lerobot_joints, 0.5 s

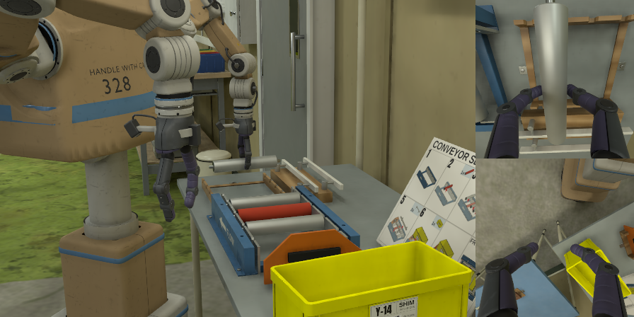R joints 122 36 -124 106 -70 20 61, 386 -293 295, 0 0 -100, -8 100 0, 50, tips 0 -34 146, 0 33 146. L joints 51 114 -106 111 -36 -3 33, 61 593 118, 0 1 -100, -63 77 1, 31, tips 0 24 145, 0 -23 146. Torso joints 621. Base. Camera 915 -1106 613, -45 86 -24, 89 45 -3
{"right_j1.pos": 122.0, "right_j2.pos": 36.4, "right_j3.pos": -123.9, "right_j4.pos": 106.2, "right_j5.pos": -69.6, "right_j6.pos": 20.3, "right_j7.pos": 61.0, "right_grip.pos": 40, "right_thumb_x.pos": 0.0, "right_thumb_y.pos": -33.8, "right_thumb_z.pos": 145.8, "right_index_x.pos": 0.0, "right_index_y.pos": 32.7, "right_index_z.pos": 146.4, "left_j1.pos": 51.4, "left_j2.pos": 113.6, "left_j3.pos": -106.0, "left_j4.pos": 111.0, "left_j5.pos": -36.2, "left_j6.pos": -3.1, "left_j7.pos": 33.3, "left_grip.pos": 24, "left_thumb_x.pos": 0.0, "left_thumb_y.pos": 23.7, "left_thumb_z.pos": 144.9, "left_index_x.pos": 0.0, "left_index_y.pos": -23.4, "left_index_z.pos": 145.7, "t1.pos": 621.0, "forward.pos": 0.0, "left.pos": 0.0, "turn_left.pos": 0.0}

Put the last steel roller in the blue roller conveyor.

{"right_j1.pos": 122.0, "right_j2.pos": 36.5, "right_j3.pos": -123.8, "right_j4.pos": 106.4, "right_j5.pos": -69.6, "right_j6.pos": 20.2, "right_j7.pos": 61.2, "right_grip.pos": 40, "right_thumb_x.pos": 0.0, "right_thumb_y.pos": -34.0, "right_thumb_z.pos": 145.8, "right_index_x.pos": 0.0, "right_index_y.pos": 33.1, "right_index_z.pos": 146.4, "left_j1.pos": 53.2, "left_j2.pos": 96.8, "left_j3.pos": -91.0, "left_j4.pos": 126.8, "left_j5.pos": -55.9, "left_j6.pos": -18.2, "left_j7.pos": 63.7, "left_grip.pos": 13, "left_thumb_x.pos": 0.0, "left_thumb_y.pos": -1.9, "left_thumb_z.pos": 134.4, "left_index_x.pos": 0.0, "left_index_y.pos": 13.1, "left_index_z.pos": 128.2, "t1.pos": 621.0, "forward.pos": 0.0, "left.pos": 0.0, "turn_left.pos": 0.0}
